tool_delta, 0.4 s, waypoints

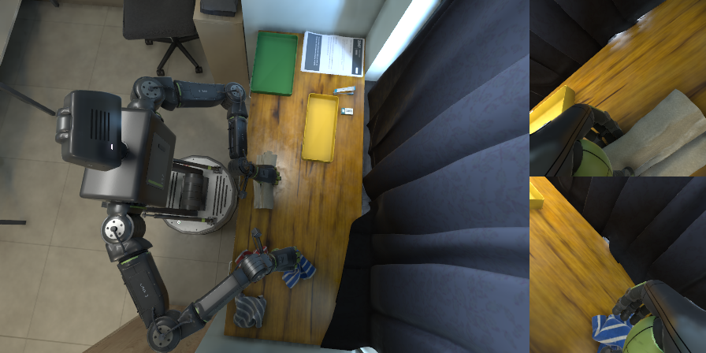R 67 1025 -83, 0 100 0, 99 0 14, 44, tips 15 18 124, 21 76 125, 4 76 125, -13 77 121, -28 79 110. L 8 1151 208, 2 100 0, -100 2 6, 40, tips 15 -21 124, 21 -76 125, 4 -77 126, -12 -71 121, -28 -72 109. Base. Camera 1922, 0 98 20, 100 0 0

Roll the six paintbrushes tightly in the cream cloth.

R500500500500500500501t500501500i500500500m500500500r500500500l500500500 L487529502499500500485t500492499i499505500m500502499r500501500l500500500 B500500500
